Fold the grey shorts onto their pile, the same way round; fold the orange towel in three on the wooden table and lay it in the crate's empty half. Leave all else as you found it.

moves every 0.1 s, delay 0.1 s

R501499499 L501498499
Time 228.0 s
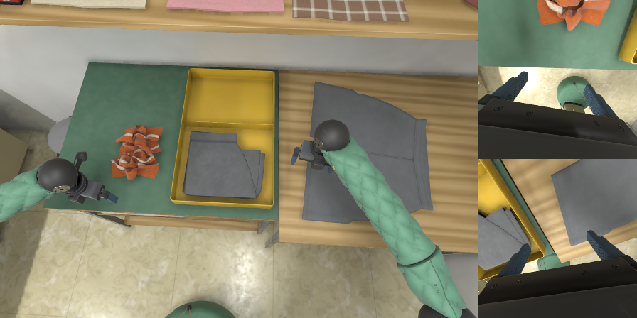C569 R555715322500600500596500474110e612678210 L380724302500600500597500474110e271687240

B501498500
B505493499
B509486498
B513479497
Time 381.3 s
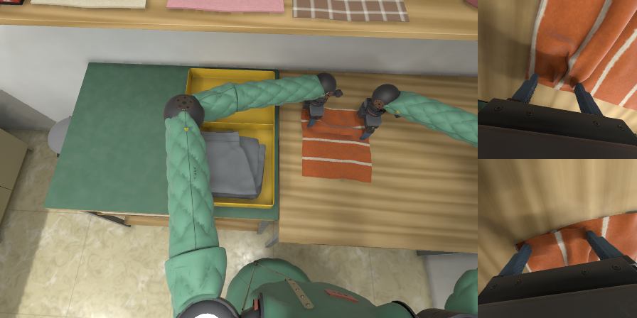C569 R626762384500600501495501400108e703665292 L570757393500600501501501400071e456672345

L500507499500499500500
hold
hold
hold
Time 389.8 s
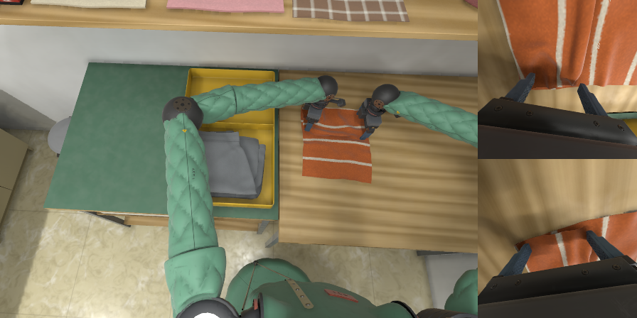C569 R626762384500600501495501400108e703665292 L571756388499600498464498407084e456674344

L506500499500510500500
L503503499500506500500
L501506499500503500500
L500510499500502500500
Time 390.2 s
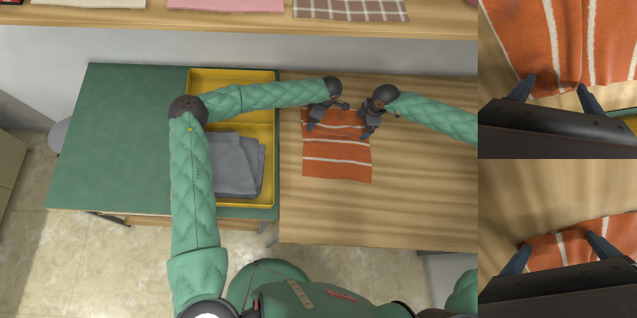C569 R626762384500600501495501400108e703665292 L574756388499600498451498413081e459673345

L500510500
L499507500501500500497
hold
hold
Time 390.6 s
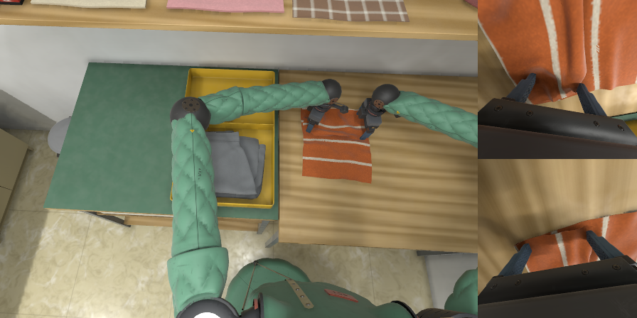C569 R626762384500600501495501400108e703665292 L575761388499600499449498414081e460676345

hold
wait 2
L499500499
L499501499
L499502499
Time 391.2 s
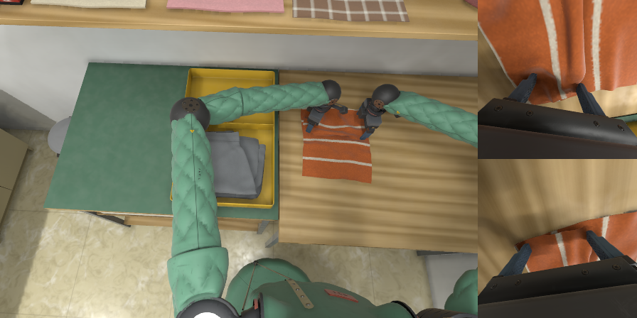C569 R626762384500600501495501400108e703665292 L575761388499600499449498414078e460676345

L500502499
L499502499
L499503499
hold
L499502499
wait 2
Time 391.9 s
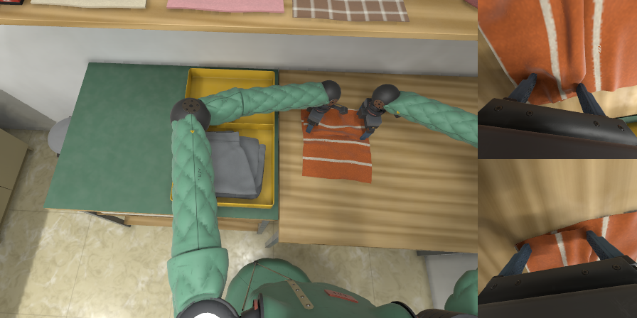C569 R626762384500600501495501400108e703665292 L575762388499600499449499414078e460676345

L499502498500500499505
L498502497
L498502496500500500509
L497502496
L497502496500500500506
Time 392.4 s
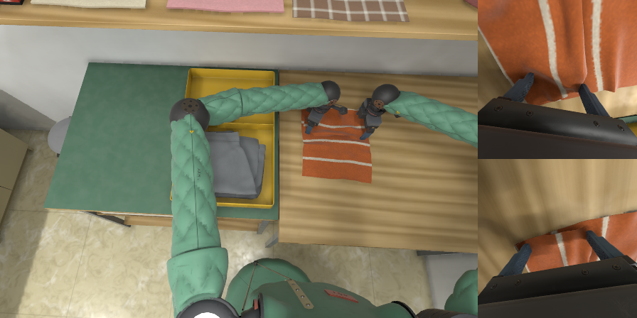C569 R626762384500600501495501400108e703665292 L575762387499600499449499414088e459676345

L497502496
L497502495500500500505
L497502495
L497502495499501500506
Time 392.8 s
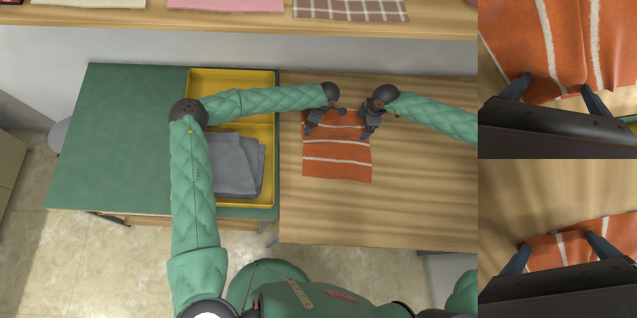C569 R626762384500600501495501400108e703665292 L574762386499600499449499414099e458676345

hold
L498503496500500500505
L497502495
L497502496
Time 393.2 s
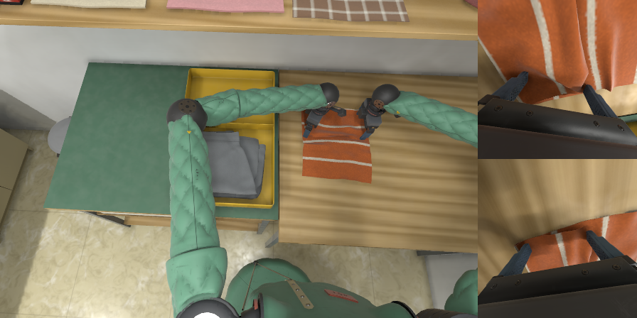C569 R626762384500600501495501400108e703665292 L573762385499600499449499414109e457676344

hold
hold
R500490499 L498493498
R500481499500500500490 L498484497499500500490
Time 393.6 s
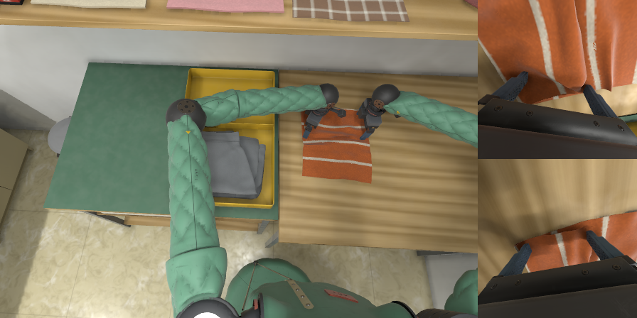C569 R626762384500600500495500400108e703665292 L573762385499600499449499414109e457676344

R499476497501501500492 L498477496500497500490
R498475492501501500485 L498475493500494500485
R498478482500501500500 L496478485500492500500e497492500
R499482473499501500474 L493483476500491500476e493494499
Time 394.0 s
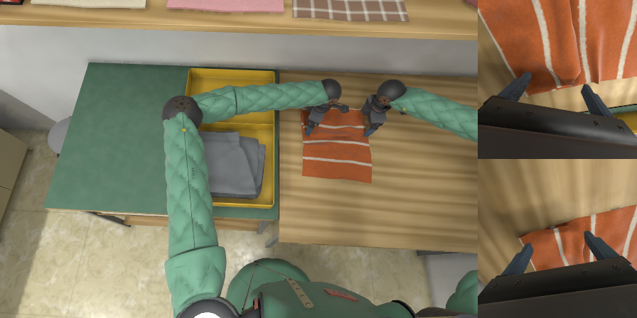C569 R626752381500600501493501400100e706662289 L572753382500600499454499411100e454673344

R499485465500502500500 L490485470500490500500e489496498
R498488461500502500487 L489487466500490500487
R498490458e513498483 L489490463500490500500
R498493459499501500494e511497484 L490494465500490500494e495502498
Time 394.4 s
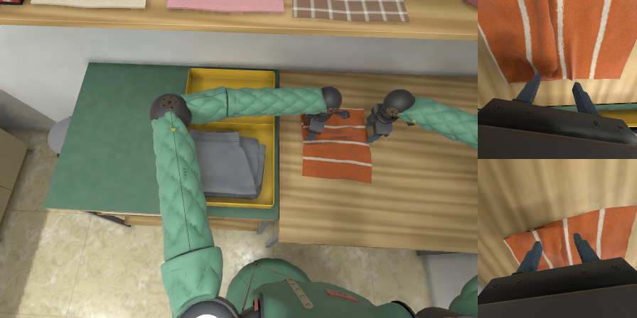C569 R625747368500600501491501400062e712659281 L569747371500600500466499406063e447669343

R498497460499502500500 L491497466499491500500e490505497
R498500464499502500495 L492500469499493500495e491508497
R497501466500502500500 L493502470500494500500e495506498
R497502467500502500497 L495503471500494500496e498505499
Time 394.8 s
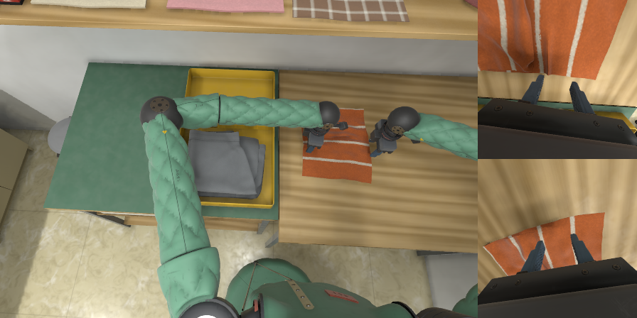C569 R624746349500600501489501401051e718658271 L565746355500600500481500402052e441669342

R498504468499502500500 L496504471499494500500
R498504473499502500500 L497504475499496500500
R498505479500502500500 L497505481500497500500
R498504484 L498504486500497500500
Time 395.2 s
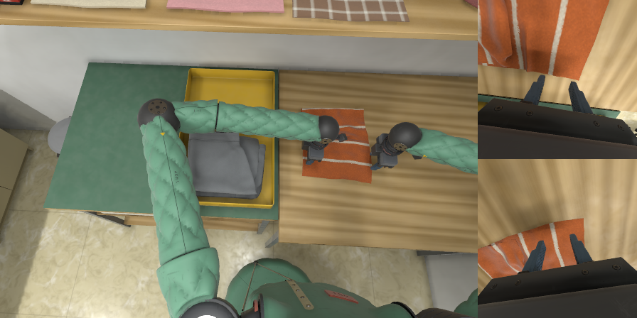C569 R624748337500600501486501401048e722660265 L563749343500600499488499401048e439670341

R498502491 L499501493
R499500496499500500497
L499499499
hold
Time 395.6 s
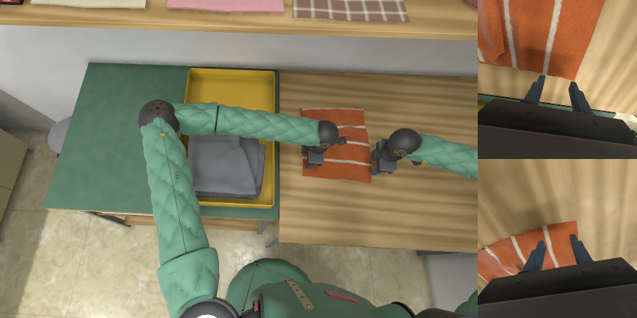C569 R623749334500600500485500401048e722661263 L563750341500600499490499400048e439672341

hold
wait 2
R498501496 L499501496
R498504493 L499504493
R498507491 L499506491
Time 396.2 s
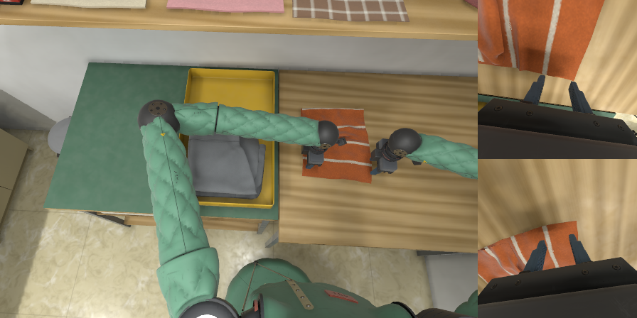C569 R623749333500600500485500401045e723661262 L563750340500600499490499400048e439672341

R498509490e499503502 L499508491
R498511491e499502503 L499510492
R499511493 L499511493
R499512495 L499512495501500499500
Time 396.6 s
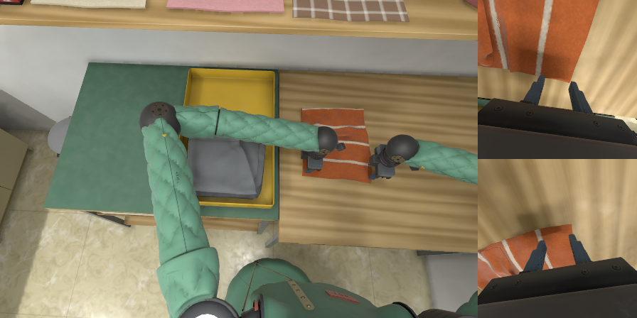C569 R623754330500600500485500401045e723662262 L563754337500600499490499400048e439674340

R499512497 L499511498
R499509498 L499509498500500500500
R499505498 L499506499
R499502499 L499502499
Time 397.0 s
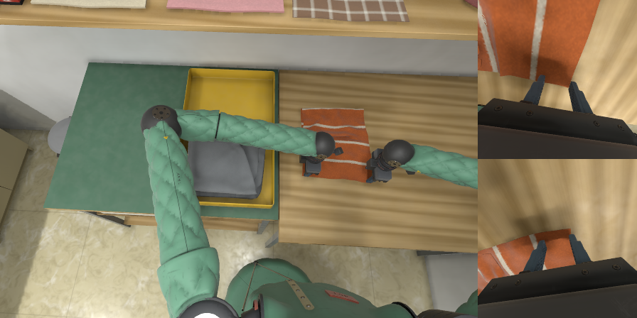C569 R623759328500600500485500401045e723665262 L563759336500600500490500401048e439678340

L499500499
hold
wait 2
R499499499 L499500499
R499500499 L499501499
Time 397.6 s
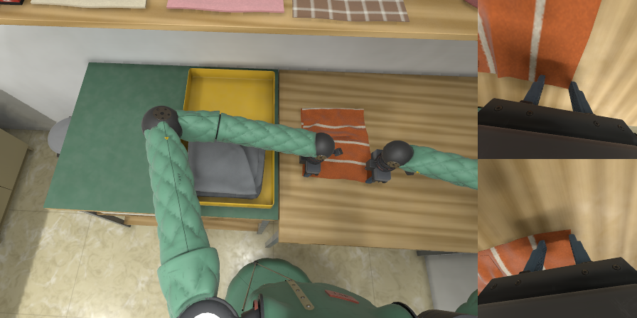C569 R623760328500600500485500401045e722665262 L563760336500600500490500401048e439678340

R499501499 L500501499
R499501499 L500501499
R500501499 L499501499
R500501500 L499501499
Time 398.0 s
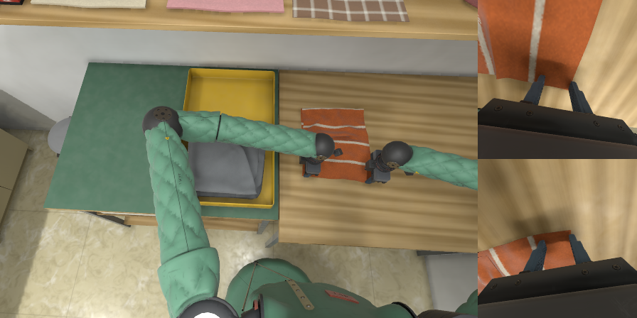C569 R623761328500600500485500401045e722665263 L563761336500600500490500401048e440679340

R499501500 L499502499
R499500499501500500492 L499502499500500500492
R499500499
R499501499
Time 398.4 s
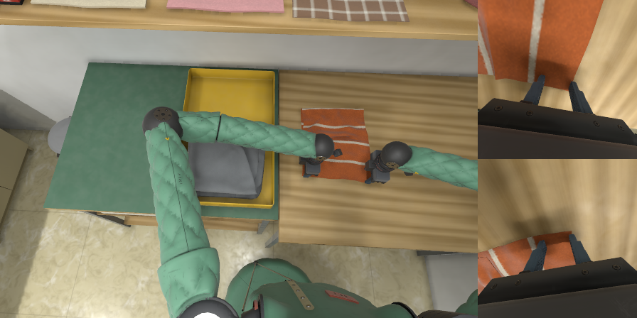C569 R623762328500600501485501401045e722666262 L563762336500600500490500401047e440679340

L499502499
R499501499500500500490 L499502499500500500490
R499501499500500500490 L499502499500500500490
hold
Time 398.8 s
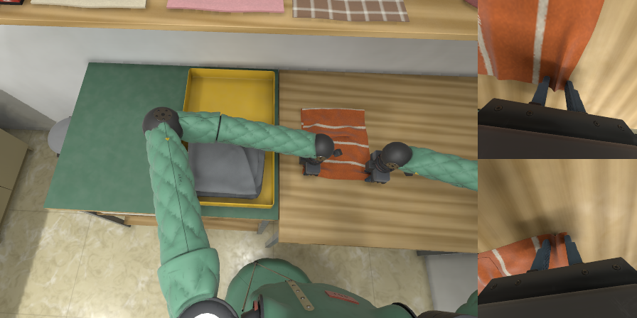C569 R623762328500600501485501401027e722666263 L563762336500600500490500401030e440679340

L499501499499500500500
R499501499500500499493 L499501499499500500490
L499501498500500500490
R499500499 L499502498500500500504
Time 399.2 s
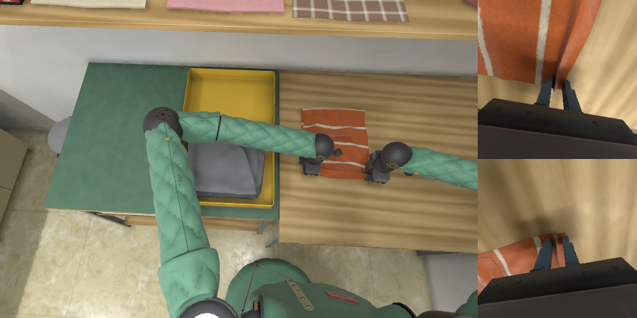C569 R623762328500600501485501401021e722666263 L563762336500600500490500401020e440679340

hold
R500501499500500500492 L499501498499500500494
L499501499499500500490
L499501499500500500500
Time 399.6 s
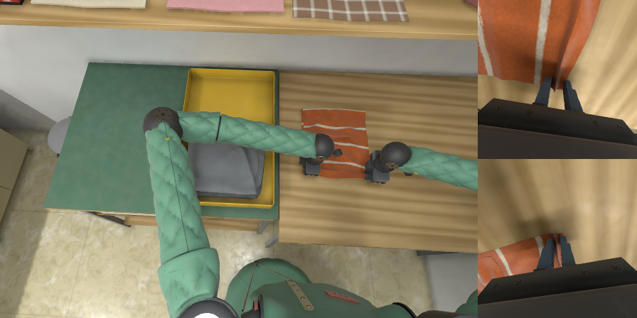C569 R623762328500600501485501401013e722666263 L563762336500600500490500401018e440679340

hold
R499500499500501500495 L499502499500500500493
L498502499500500500493
R499501499500500500500 L498501499500500500493
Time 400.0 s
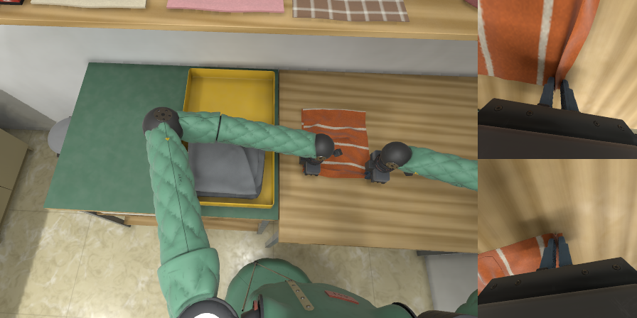C569 R623762328500600500485501401006e722666263 L563762336500600500490500401014e440679340

hold
R499501499500500500495 L499502498499500500495
hold
hold
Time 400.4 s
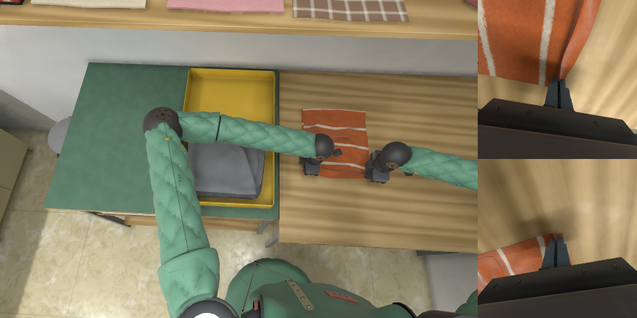C569 R623762328500600501485501401002e722666263 L563762336500600500490500401002e440680340

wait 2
R500497500 L499497499500500500500
R500492501 L499493501
R500487503 L499488503
R500484505499499500500 L499484505
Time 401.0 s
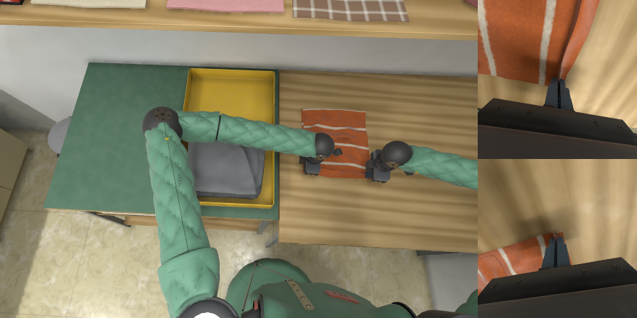C569 R623761329500600500485500401002e722666263 L563761336500600500490500401002e440679340

R500484507498499500500 L499484507499500500500
R500485509497500500500 L499485508498500500500
R500486511496500500500 L500487510497499500500
R501488512496499500500 L500488511496499501500
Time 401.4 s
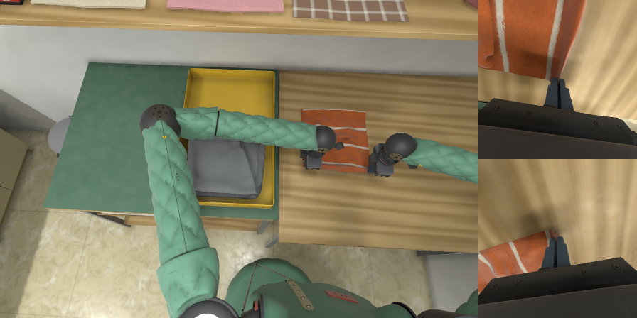C569 R623755332500600498485498401002e722663264 L563755339500600498490498401002e439676340

R501489513497499500500 L500489511496500501500
R500490513496499500500 L501490512496500500500
R499491513495499500500 L500492512495500500500
R500492513495500500500 L500493513494500500500
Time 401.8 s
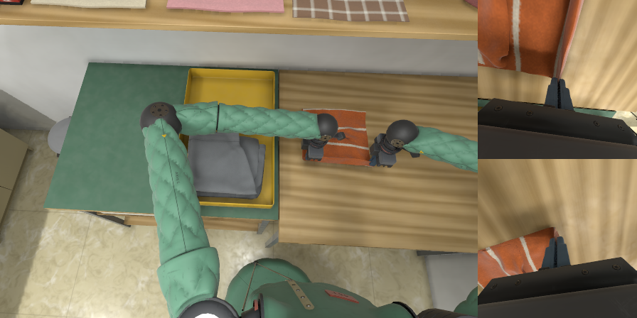C569 R624751338499600492486492401002e720662268 L563751344499600492491492401002e440674340

R500493513494500500500 L500493513494499500500
R500494514494499501500e489497519 L500493513495499500500
R501494515494499501500 L500494514494500500500e509500503
R500494515494499500500 L500495513494500500500e511502503
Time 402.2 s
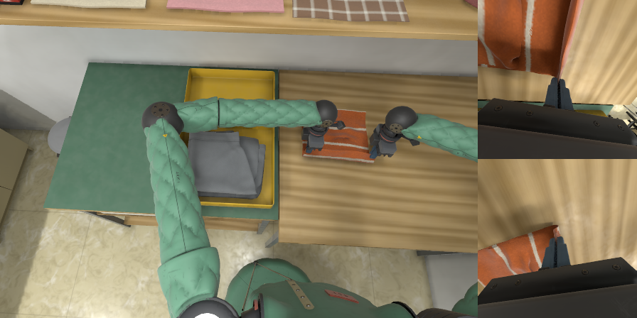C569 R624748345499598483488483402002e717660273 L564748351499599483491483402002e441675341

R500495514494499500500 L501496513495500500500e512503503
R500498514494500500500 L501499513494500501500e513507503
R501498515494500500500 L500497514494500501500
R501498515494499500500 L500498514494499500500
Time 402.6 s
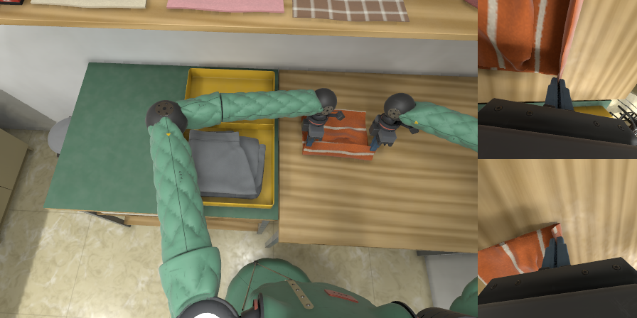C569 R625747352498596473488473404002e713659280 L564747358498596474491474404002e444674342

R500498515495499501500 L500499514494499500500
R500499514495499501500 L500500513494500500500
R500499514494499500500 L501499513495500500500
R500498515494499500500 L500498514495500501500
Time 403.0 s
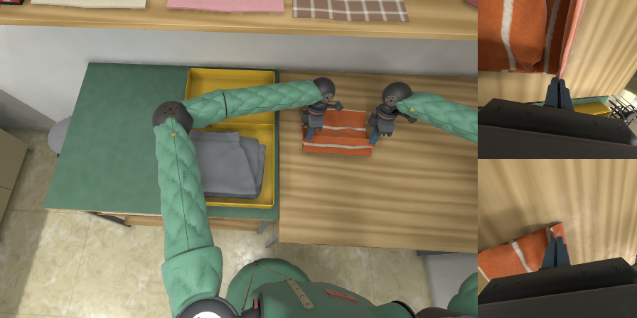C569 R626747358497594466490466406002e708660286 L565747364498594466492465406002e448677342

R500498515494500500500 L500498514494500501500
R501499514495500500500 L500499513494499500500
R500501514495499500500 L500501513495499500500e518506503
R500502514495499500500 L500502513495500501500e520505503
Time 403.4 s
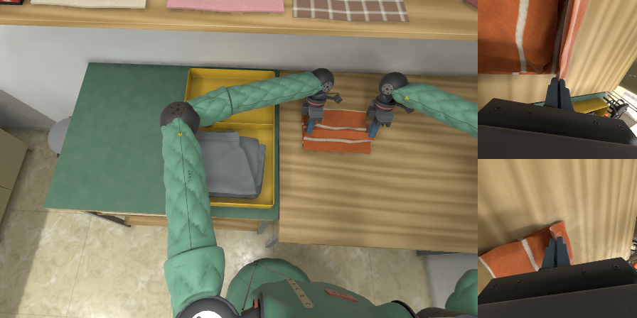C569 R626747365497590457491457410002e703661293 L566747370497590457493457410002e452679343

R500503514494499501500 L500503513495500500500e521508503
R501504514494499501500 L500505512495500500500
R500505514495499500500 L500505512495500500500
R500505513495500500500 L500506511495500501500
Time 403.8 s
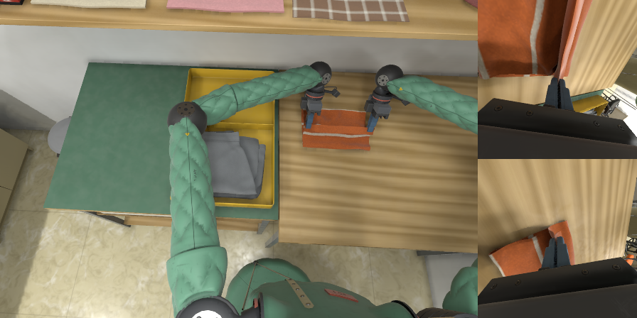C569 R627749373496586448493448415002e697664299 L566749377497586449494449414002e458680344

R500505512495500500500 L500506512495500501500
R501507511496499500500 L500507512495500500500
R500508511496499501500 L500507510495499500500
R500508511495500501500 L500508509496499501500
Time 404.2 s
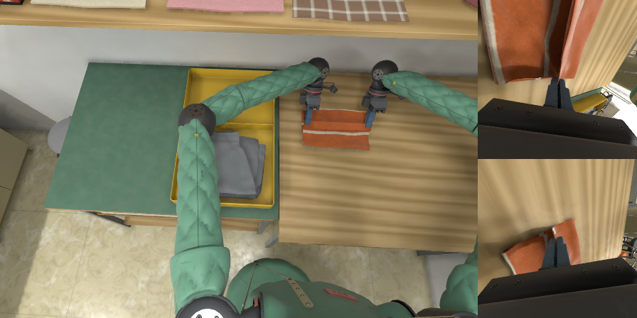C569 R628752378496582442494442419002e690667305 L567752383496582442494442419002e465684344

R500507510496500500500 L500508509497500500500
R500507508497499500500 L500507507497500500500
R499505505498499500500 L499505505497500500500
R499503503498500500500 L499503503
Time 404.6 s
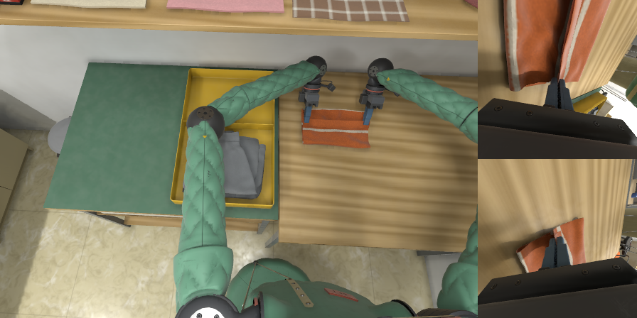C569 R628756383496578437495437423002e684671310 L567756387496578437495437422002e471687344

L499501501
hold
hold
R500498504 L500499502499500500500
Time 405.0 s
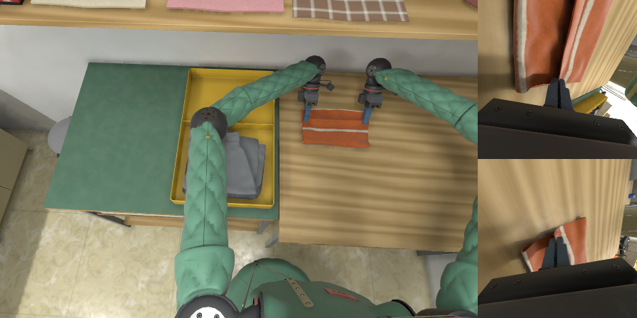C569 R628758385495577436495436424002e683672311 L567758389496577436495436423002e472688344

R500498508 L500499506
R499499507 L499499507
R499499503500499499510 L499498504500500501510
R499497501500499499509 L499497501500500501509e518500501
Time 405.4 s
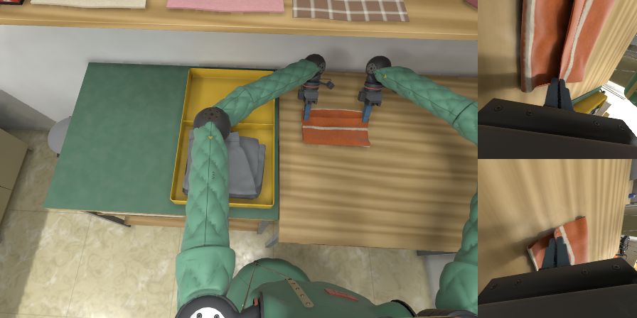C569 R628758387495576436495436424002e681672312 L567758391496576436495435424002e475689344

R499496498501500500521 L499496498500500500521
R499495496 L499495496
R500494495500500500534 L500494494500500500523
R499493493e494499504 L499493493
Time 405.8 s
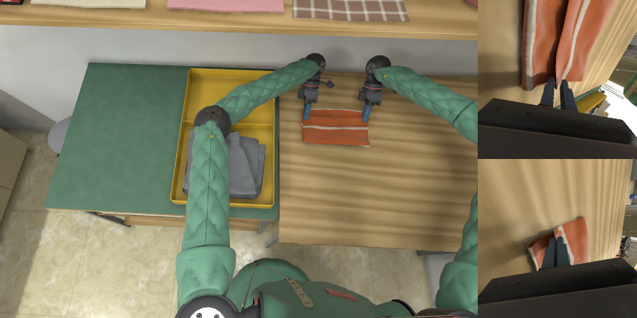C569 R628757387496577436495436423002e681672312 L567757391495576435496435424012e475687344

R499492491e496498503 L498493492
R499494494e495503503 L498495494
R499497497
hold
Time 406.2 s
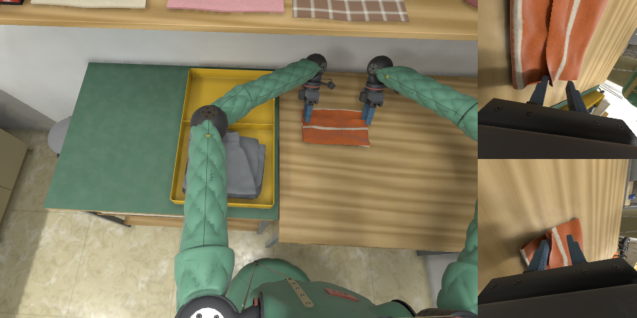C569 R628755385496577436495436423036e683669311 L567755388495576435496435424035e473686344

hold
hold
L499498498
hold
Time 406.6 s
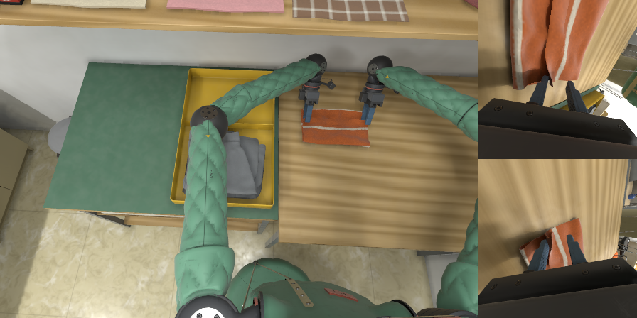C569 R628755385496577436495436423036e683669311 L567755388495576435496435424035e473687345

hold
hold
R497499499504500500503 L501499500504500499504
R495499500508500500509 L503499500508501499510
R494499500512500499500 L504499500512501499500
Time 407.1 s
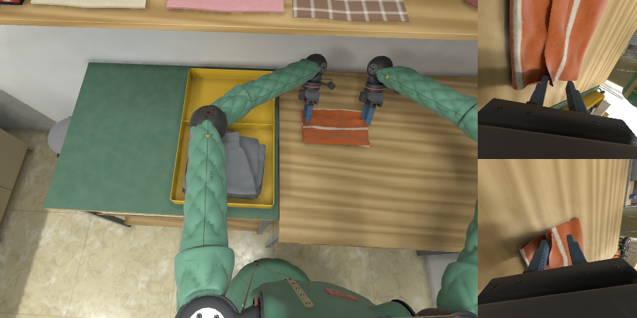C569 R628755385496578438495438422036e684669310 L567755388496578437495437423035e472686345

R493500500514500499507 L506500500515500499510
R492500501516500499500 L506500501517500498500e496493501
R492500502516500500504 L506500501517500498505e496492501
R492501501516501500500 L507500500516500499500e499493501
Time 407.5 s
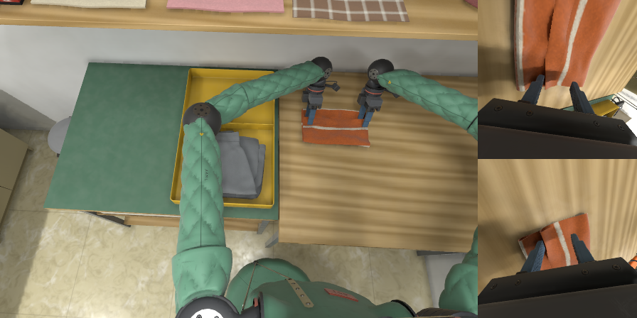C569 R625756385498589455495455411052e689666306 L570756389497589455494455411052e467682345

R491502500517501499503 L507502499516500499503e499494501
R492501500516500499500 L508502499516500499500
R491501499516500499503 L508501498516500499500
R492502499516500499500 L507502498516500499500
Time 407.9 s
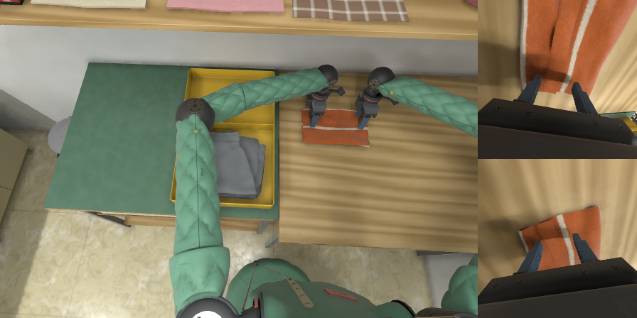C569 R622757386499598478494478403059e695664300 L574757389498598479493479403060e463677345

R491502500517500499500 L506502499517500498500
R494502502516500500500 L504502501516500499500
R495501503514500500500e503501497 L502501504513500499503
R497501506509500500500e497502503 L502501507509500499500e506499501
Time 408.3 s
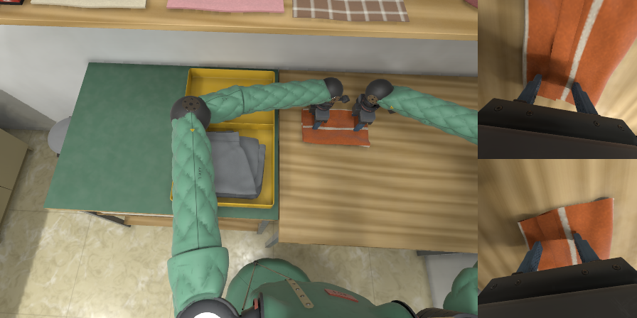C569 R619759386500600503494503400062e700664296 L577758389500600503493503400060e460674345

R498499509 L500501509
R500500512 L500499512
R500499513 L500500513
R500498513 L500498513
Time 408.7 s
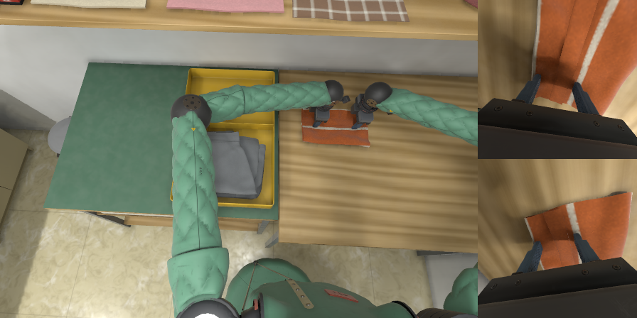C569 R618759390500599510494510401062e700664296 L577759393501599511493511401063e461673345

R500498513 L499498512500500500497
R500498513 L499498512500500500496
R500498512 L500499512500500500509
R500499512 L500499512
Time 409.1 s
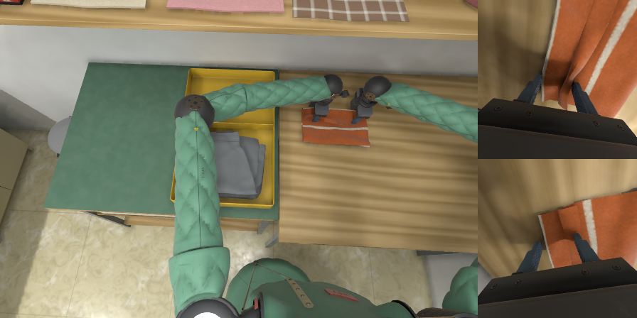C569 R619759397500599510494510401062e697665299 L578759400501599510493510401059e463674346

R500499512 L500499512
R500498512 L499498512
R500498511 L500498512e515504501
R500498510 L500498511
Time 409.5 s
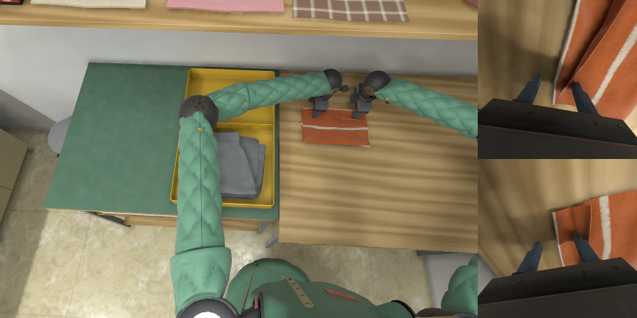C569 R619760402500599510494510401062e694665302 L578760405501600510493510401062e466675346

R499498509 L500498509
R499498507 L499499506
R499498505 L499498505
hold
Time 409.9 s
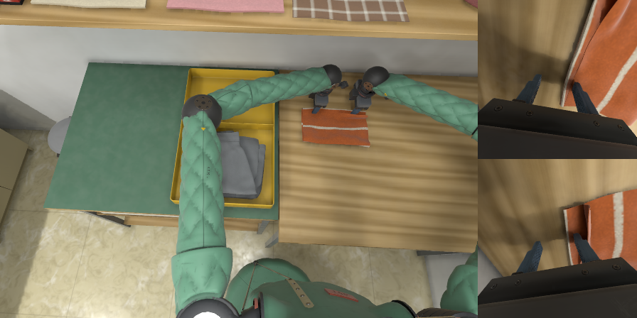C569 R619760407500599510494510401062e692666304 L579760410501600510493510401062e469674346

hold
R500498499
hold
hold
R499494500499500499500 L499494499
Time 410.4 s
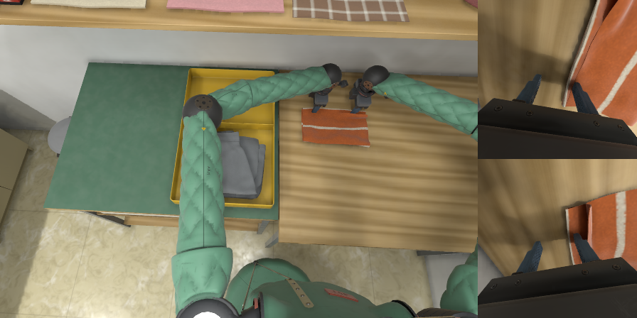C569 R620760408500599510494510401062e691666304 L578760411501599510493510401062e469674346

R500489500499500499497 L498490499499500500500
R501486499498500500500 L497487499498499500500
R503486498497500500500 L496486499498499500497
R504487495 L496487496498500500500
